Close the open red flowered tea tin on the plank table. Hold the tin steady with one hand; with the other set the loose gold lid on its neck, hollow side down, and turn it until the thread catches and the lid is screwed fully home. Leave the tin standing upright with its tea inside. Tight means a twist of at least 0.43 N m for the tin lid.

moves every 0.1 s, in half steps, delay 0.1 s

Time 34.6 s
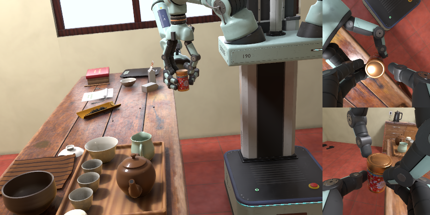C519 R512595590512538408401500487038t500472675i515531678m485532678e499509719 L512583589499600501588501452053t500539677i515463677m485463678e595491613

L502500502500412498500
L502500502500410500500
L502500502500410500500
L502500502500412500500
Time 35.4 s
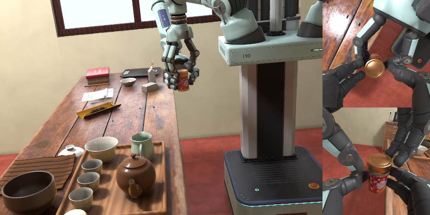C519 R512595590512538408401500487038t500472675i515531678m485532678e499509719 L512583590500600500577500564053t500539677i515463677m485463678e593491619

hold
hold
Li500499500
Lt500496500i500503500m500503500
Lt500495500i500504500m500504500
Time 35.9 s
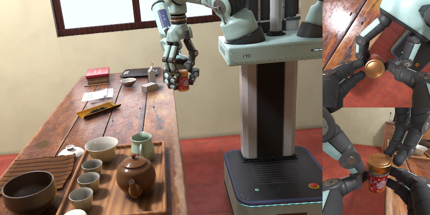C519 R512595590512538408401500487038t500472675i515531678m485532678e499509719 L512583590500600500576500565053t500538677i515463677m485463678e593491620

Lt500495500m500504500
Lt500495500i500504500m500504500
Lt500495500i500504501m500504501
Lt500495500m500504501
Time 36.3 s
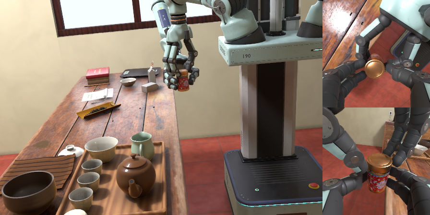C519 R512595590512538408401500487038t500472675i515531678m485532678e499509719 L512583590500600500576500565041t500531677i515467678m485468678e593491620

Lt500499500i500499500m500505500
Lt500493498i500505498m500505498
Lt500481494i500514496m500513496
Lt500473489i500521494m500520493
L500500500500514500500t500479492i500516496m500516495
L500500498500536500500t500478492i500517496m500518495
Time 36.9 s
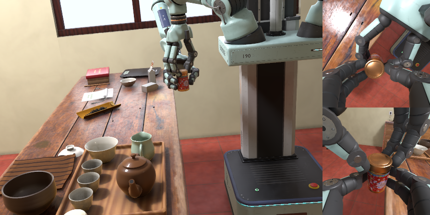C519 R512595590512538408401500487038t500472675i515531678m485532678e499509719 L512583590500600500578500562037t500528676i515469677m485470678e593491619

L502498498500560500500i500518495
L502498498500578500500t500476491i500520495m500520494
L500500498500588500500t500472489i500523493m500523493
L500500498500590502500t500471488i500524493m500524492
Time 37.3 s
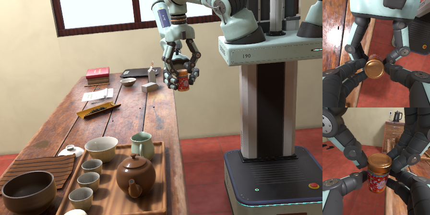C519 R512595590512538408401500487038t500472675i515531678m485532678e499509719 L512583589500600500598500521036t500528676i515469678m485470678e594491617

L500500498500590502500m500524492
L498498498500590500500
L498498498500590500500
L498500498500590500500
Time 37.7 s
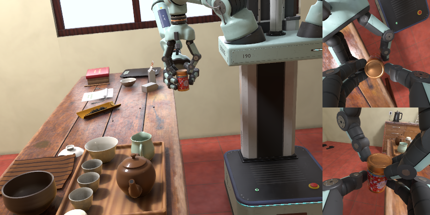C519 R512595590512538408401500487038t500472675i515531678m485532678e499509719 L512583589500600501586500448036t500528676i515470678m485470678e595492613

L498500500500588502500
L498500500500584502500
L498498500500576502500
L498498502500564500500
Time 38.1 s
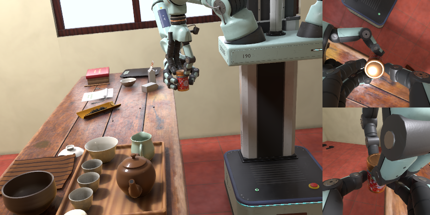C519 R512595591511538408401499487038t500472675i515531678m485532678e499509720 L512583589500600500540500408036t500528676i515469678m485470678e596493610

L498498502500548500500
Ri500476493 L500500502500532500500
L500498500500518502500
hold
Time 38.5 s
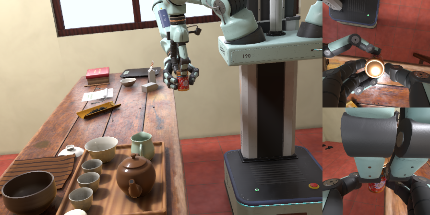C519 R512595591510538408401500489038t500470677i515530677m485531677e500510721 L511583589500600500517500401035t500528676i515469678m485472678e596493609

Rt500531487i500478494m500477494
hold
Lt500482494i500515496m500513496
Lt500497499i500503499m500502499
L502498500t500501500i500499500m500499500
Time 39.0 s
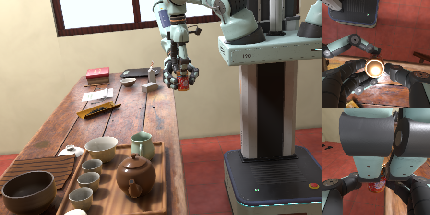C519 R512595591510538408401500489038t500470677i515530677m485531677e501510721 L511583589499600500517500401036t500528676i515469678m485472678e596493609

hold
Rt500532486 L502496500t500501500m500499500
L502490500i500500499m500499500
L504480500t500503500i500497500m500496500
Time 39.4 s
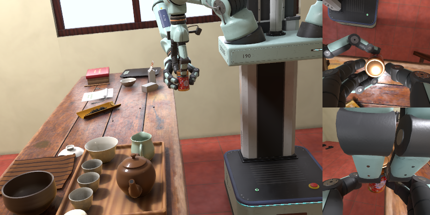C519 R512595590511538408401499488038t500470676i515530678m485531678e500509720 L511583589499600500516500401040t500531676i515467678m485470678e596493609

L508470498502500504500t500509500i500493500m500491500
R496500502500502500500t500530487i500476492m500474492 L516462498502500510500t500513500i500490501m500487500e532440490
R486500506500506500500 L526460494502500516500t500513500i500488500m500488500
R470500512498510500500 L534460496500500520500i500492500
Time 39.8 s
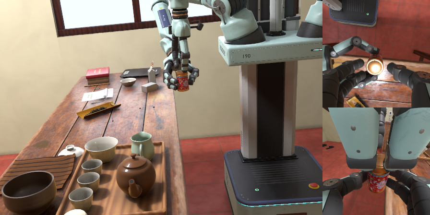C519 R511596591511538408401500488038t500472676i515531678m485532678e500509721 L513576588494600501515502401058t500541676i515460678m485460678e603481607

R448504517500516500500 L536460495502500524500i500496500
R428508523500522500500e524510524 L540462495502500526500
R414508529500528500500e532520530 L546466495502500528500
R404508531500532500500e537530539 L548468495502500530500
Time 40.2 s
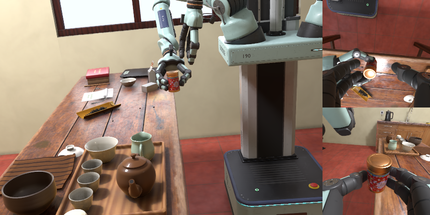C519 R498597595498538407400500502038t500472676i515531678m485532678e505511725 L521568587476597501515505401070t500547676i515454678m485455678e621463601

R398508533500534500500e537538537 L552468495502500532500
R398508533500534500500e522524520 L554466493504500534500
R395510534500534502500e502504502 L554468493504500534500
R393510534500534502500 L550470493502500532500
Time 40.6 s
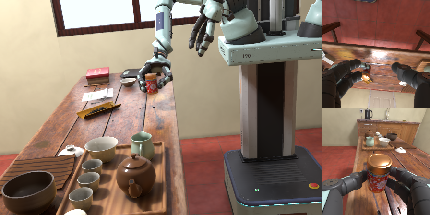C519 R476599601477538410403500525038t500472676i515531678m485532678e508515729 L531560586453588502513509401070t500547676i515454678m485455678e642452595

R393510534500534500500 L540476495502500526500
R395508534500536500500 L526482496502502518500
R396510532500536502500e468488472 L512494496
R394510532502534502500e466492468 L502498498500500502500
